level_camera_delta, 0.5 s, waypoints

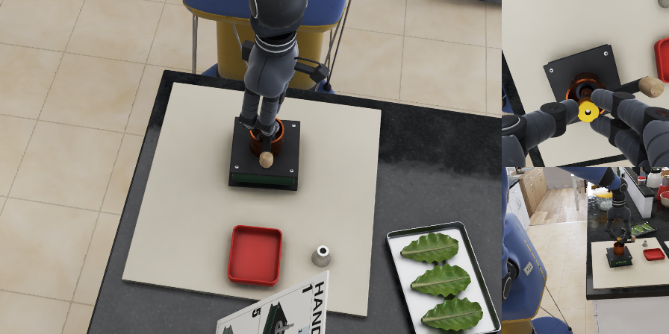R 48 965 683, -1 100 0, -42 -1 -91, 12, tips 0 -18 176, 15 16 178, -15 16 177. Camera 1122, 2 86 51, 100 -2 0

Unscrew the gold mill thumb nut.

R500500499500567500508t500495500i500505500m500505501
